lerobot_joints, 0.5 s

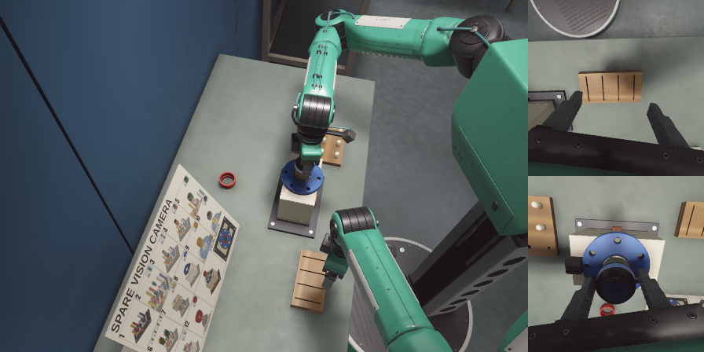R joints 54 51 -64 125 70 -100 79, 452 -218 206, 0 0 -100, 20 98 0, 60. L joints 91 27 -111 117 -100 71 -125, 452 62 177, 1 0 -100, 60 80 0, 90. Torso joints 802. Base. Camera 724 383 1115, -14 -54 -83, -98 21 3
{"right_j1.pos": 53.8, "right_j2.pos": 50.7, "right_j3.pos": -64.2, "right_j4.pos": 125.2, "right_j5.pos": 69.6, "right_j6.pos": -99.6, "right_j7.pos": 78.9, "right_grip.pos": 55, "left_j1.pos": 90.6, "left_j2.pos": 26.6, "left_j3.pos": -111.1, "left_j4.pos": 116.7, "left_j5.pos": -99.8, "left_j6.pos": 71.1, "left_j7.pos": -124.9, "left_grip.pos": 82, "t1.pos": 802.2, "forward.pos": 0.0, "left.pos": 0.0, "turn_left.pos": 0.0}

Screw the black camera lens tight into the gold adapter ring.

{"right_j1.pos": 59.2, "right_j2.pos": 52.1, "right_j3.pos": -70.4, "right_j4.pos": 125.1, "right_j5.pos": 71.7, "right_j6.pos": -96.0, "right_j7.pos": 16.8, "right_grip.pos": 55, "left_j1.pos": 90.7, "left_j2.pos": 26.6, "left_j3.pos": -111.0, "left_j4.pos": 116.8, "left_j5.pos": -99.7, "left_j6.pos": 71.1, "left_j7.pos": -124.9, "left_grip.pos": 82, "t1.pos": 801.3, "forward.pos": 0.0, "left.pos": 0.0, "turn_left.pos": 0.0}
